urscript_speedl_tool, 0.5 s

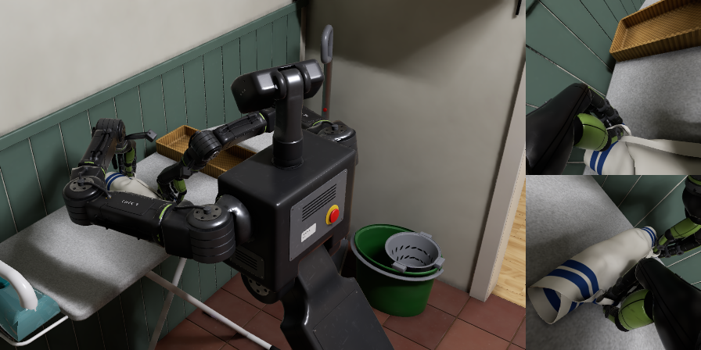R -254 1044 1440, 0 100 -1, -96 0 30, 4, tips 15 35 123, 21 51 126, 4 57 125, -13 55 122, -28 56 110. L -386 1007 1545, 0 100 0, 3 0 -100, 1, tips 15 -39 124, 21 -55 126, 4 -55 126, -12 -53 121, -29 -58 110. Base. Camera 1947, 0 55 83, 100 0 0

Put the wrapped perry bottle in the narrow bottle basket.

speedl(in_tool([-0.027, -0.014, -0.055, 0.00, 0.00, 0.10]), a=5) # right
rq_move(194) # right
set_thumb([0.000, -0.006, 0.001]) # right
set_index([0.000, 0.008, -0.003]) # right
set_middle([0.000, 0.004, 0.000]) # right
set_ring([0.000, 0.007, 0.000]) # right
set_little([0.003, 0.011, -0.003]) # right
speedl(in_tool([0.006, -0.004, -0.042, 0.00, 0.00, 0.09]), a=5) # left
rq_move(104) # left
set_thumb([0.000, 0.053, 0.000]) # left
set_index([0.000, -0.048, -0.001]) # left
set_middle([0.000, -0.045, -0.003]) # left
set_ring([0.003, -0.048, -0.003]) # left
set_little([0.001, -0.048, -0.002]) # left
set_base([0.000, 0.000, 0.000])
